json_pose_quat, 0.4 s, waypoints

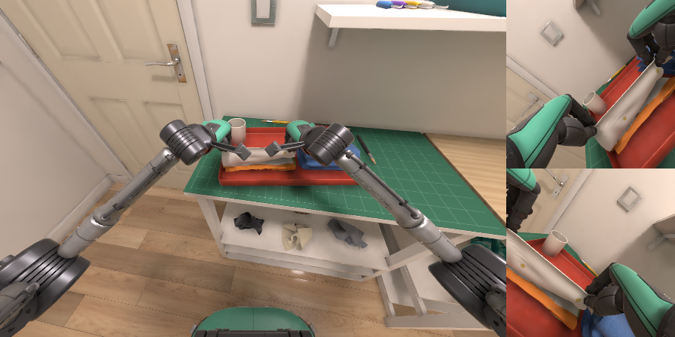R 581 -114 113, 37 0 -93, 92 12 36, 0, tips 14 42 124, 22 50 126, 5 48 125, -13 47 122, -28 49 109. L 568 83 122, 36 0 -93, -91 22 -35, 0, tips 15 -45 123, 22 -52 126, 5 -49 125, -13 -47 122, -27 -49 109. Base. Head 0 36. Camera 169 0 456, 68 0 -73, 0 -100 0
{"right": {"position": [0.581, -0.114, 0.113], "rotation": [0.140, 0.651, 0.736, 0.124], "gripper": 0.000, "thumb": [0.014, 0.042, 0.124], "index": [0.022, 0.050, 0.126], "middle": [0.005, 0.048, 0.125], "ring": [-0.013, 0.047, 0.122], "little": [-0.028, 0.049, 0.109]}, "left": {"position": [0.568, 0.083, 0.122], "rotation": [0.142, -0.612, 0.769, -0.114], "gripper": 0.000, "thumb": [0.015, -0.045, 0.123], "index": [0.022, -0.052, 0.126], "middle": [0.005, -0.049, 0.125], "ring": [-0.013, -0.047, 0.122], "little": [-0.027, -0.049, 0.109]}, "base": [0.000, 0.000, 0.000], "head": [0.001, 0.628]}

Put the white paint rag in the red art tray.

{"right": {"position": [0.579, -0.114, 0.106], "rotation": [0.122, 0.654, 0.739, 0.108], "thumb": [0.019, 0.072, 0.108], "index": [0.019, 0.031, 0.116], "middle": [0.005, 0.041, 0.121]}, "left": {"position": [0.566, 0.083, 0.116], "rotation": [0.123, -0.615, 0.773, -0.099], "thumb": [0.019, -0.073, 0.108], "index": [0.019, -0.031, 0.117], "middle": [0.005, -0.041, 0.121], "ring": [-0.013, -0.048, 0.122]}}
